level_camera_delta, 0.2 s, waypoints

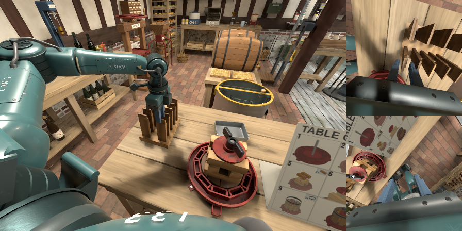R 347 161 31, 1 100 -1, 56 -1 -83, 52. L -52 358 413, 0 100 -1, 33 1 94, 26. Base. Head 29 40. Camera 530, 0 64 76, 100 0 0

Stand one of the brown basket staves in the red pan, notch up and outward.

R500500500 L500515500501500500500 B500500500
